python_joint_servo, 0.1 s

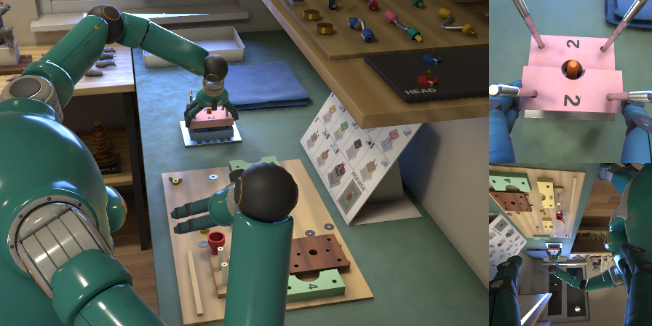R joints 41 67 39 128 132 -102 -105, 302 -243 332, 8 76 -64, -100 10 -1, 126, tips 0 -75 146, 12 74 147, -12 74 147. L joints 118 78 -122 80 -97 64 18, 571 543 72, 11 48 -87, 97 -22 0, 125, tips 0 75 145, 12 -68 146, -12 -68 146. Torso joints 416. Base. Camera 27 -945 877, 34 78 -52, 91 -40 0
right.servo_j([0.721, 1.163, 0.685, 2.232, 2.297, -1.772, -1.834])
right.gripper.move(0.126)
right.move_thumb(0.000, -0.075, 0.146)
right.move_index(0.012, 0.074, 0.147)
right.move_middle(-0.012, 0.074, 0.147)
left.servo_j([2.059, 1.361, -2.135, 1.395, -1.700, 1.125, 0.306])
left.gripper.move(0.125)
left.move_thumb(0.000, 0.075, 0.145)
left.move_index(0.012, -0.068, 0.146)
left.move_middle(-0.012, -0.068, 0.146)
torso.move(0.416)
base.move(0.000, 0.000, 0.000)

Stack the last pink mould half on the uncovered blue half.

right.servo_j([0.720, 1.162, 0.687, 2.232, 2.298, -1.773, -1.834])
left.servo_j([2.031, 1.348, -2.134, 1.387, -1.707, 1.101, 0.326])
left.gripper.move(0.110)
left.move_thumb(0.000, 0.043, 0.152)
left.move_index(0.012, -0.038, 0.150)
left.move_middle(-0.012, -0.042, 0.150)
